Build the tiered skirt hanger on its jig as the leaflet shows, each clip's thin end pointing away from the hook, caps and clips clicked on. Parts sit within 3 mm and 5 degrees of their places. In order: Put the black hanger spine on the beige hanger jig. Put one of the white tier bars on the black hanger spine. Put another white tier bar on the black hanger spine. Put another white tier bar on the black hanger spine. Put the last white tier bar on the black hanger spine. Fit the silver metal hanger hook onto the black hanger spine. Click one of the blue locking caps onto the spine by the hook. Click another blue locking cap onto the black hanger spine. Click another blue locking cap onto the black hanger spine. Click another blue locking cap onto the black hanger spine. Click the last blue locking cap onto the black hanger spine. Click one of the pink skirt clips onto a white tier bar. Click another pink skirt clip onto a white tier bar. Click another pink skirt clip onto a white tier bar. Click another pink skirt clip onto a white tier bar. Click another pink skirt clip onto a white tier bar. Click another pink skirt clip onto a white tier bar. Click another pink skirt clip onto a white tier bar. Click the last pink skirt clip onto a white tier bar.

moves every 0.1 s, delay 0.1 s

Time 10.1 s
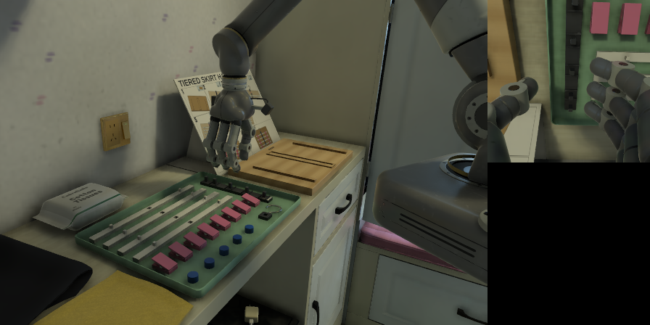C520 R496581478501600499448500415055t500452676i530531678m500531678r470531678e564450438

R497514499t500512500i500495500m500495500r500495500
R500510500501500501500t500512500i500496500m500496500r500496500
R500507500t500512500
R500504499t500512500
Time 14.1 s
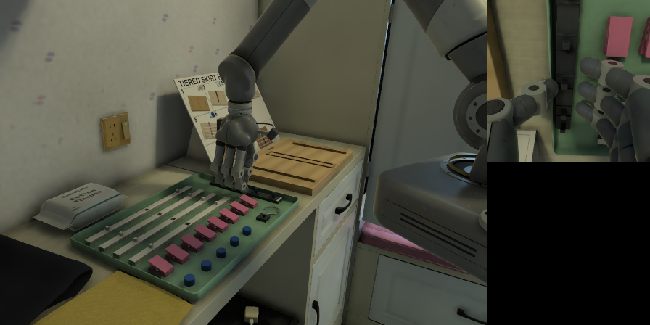C520 R499593475500600501448501415025t500473676i530521678m500521678r470521678e560454441

R496502491t500503500
R498500494t500507499
R499496496t500510498
R500494498t500512498
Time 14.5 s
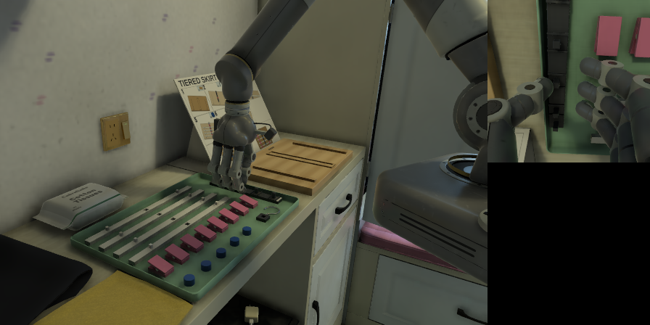C520 R498592473501600501448501415027t500471677i530521678m500521678r470521678e560453440

R500495500t500511498
Rt500503499
Rt500499500
Rt500497500
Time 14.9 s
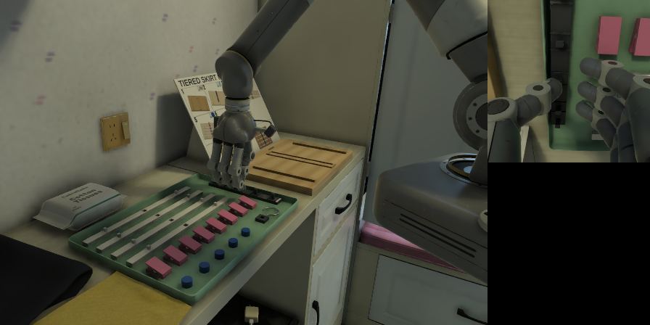C520 R498591473500600500448500414019t500479676i530521678m500521678r470521678e561453440

R501500500
R503503503t500498500
R505506506
R504508505500501500500
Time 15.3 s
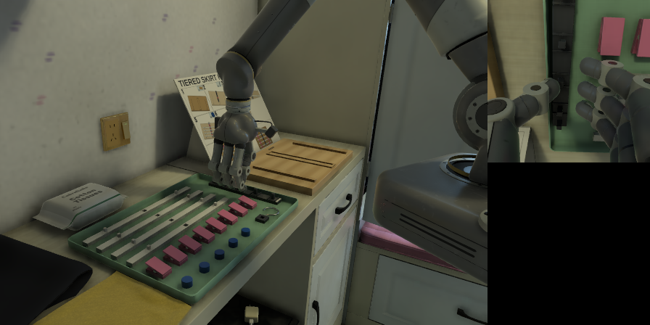C520 R499592474500600500448500414021t500477675i530521678m500521678r470521678e561454441

R501508501
R498508496500500500500
R495508492t500496502
R493508488t500496502
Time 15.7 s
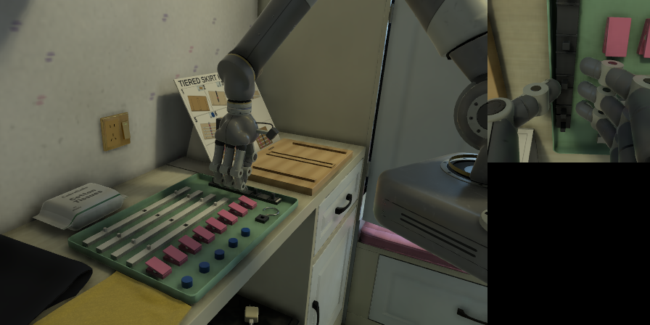C520 R499593474500600501447501415021t500477674i530521678m500521678r470521678e560454441

R493508486t500498502
R495505491t500502501
R499498499
R503491503t500502500
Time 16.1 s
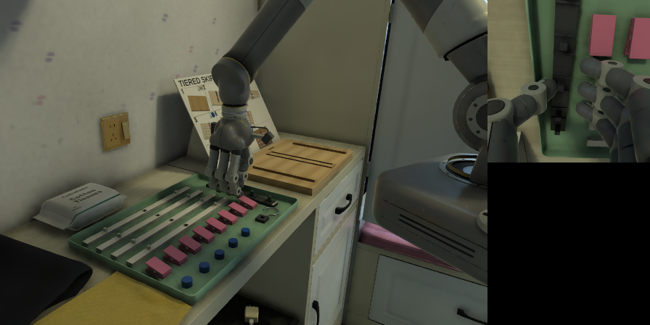C520 R497594471501600501448501415024t500474677i530521678m500521678r470521678e558454439

R503491503t500502499
R501495502
hold
hold
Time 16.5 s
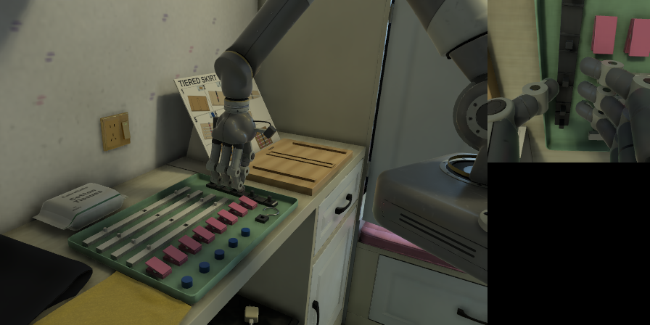C520 R498591472500600500448500415022t500476676i530521678m500521678r470521678e560453439

hold
R501504501500502500500
R502508503500504500500
R501509502500503500500
R500508501
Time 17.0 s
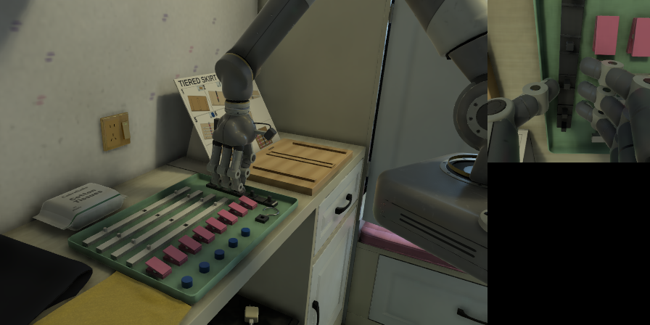C520 R498593472500600500445500417022t500476676i530521678m500521678r470521678e559454440

R500505500
Rt500498501
hold
hold
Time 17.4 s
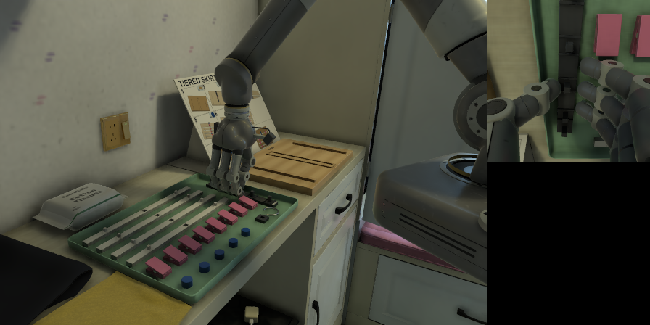C520 R498595472500600500444500417020t500478675i530521678m500521678r470521678e559455440

Rt500499501i500497501m500493498r500497501
Rt500505501
Rt500511496i500496500m500493497r500496500
Rt500510496i500495499m500493497r500495499
Rm500493497
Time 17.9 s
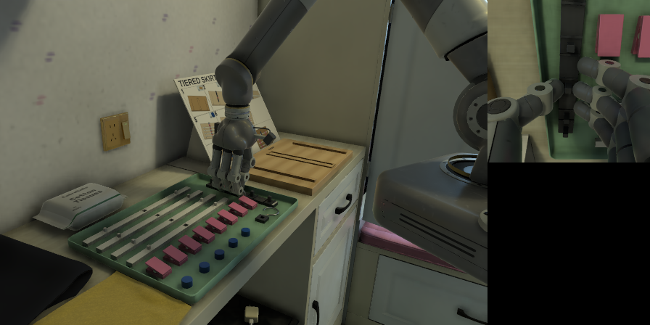C520 R498595472500600500444500417007t500485674i530518679m500515676r470517678e559455441

Rt500505498
Ri500495499r500496499
Rr500496500
Ri500496500
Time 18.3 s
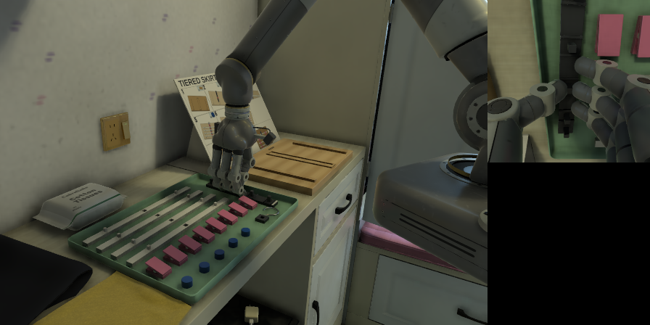C520 R498595472500600500444500417004t500486673i530514678m500513675r470514678e559455441

hold
Ri500499501r500499500
hold
hold
R501498500i500503500r500503500
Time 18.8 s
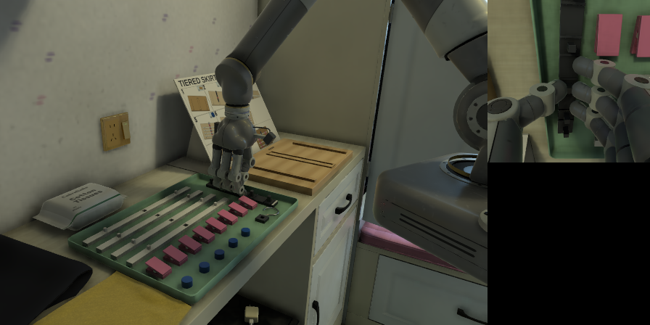C520 R498595472500600500444500417005t500486673i530513679m500513675r470513678e559455441

R501494501
R502486502
R505479507i500503500r500503500
R514478519498500502500i500500499
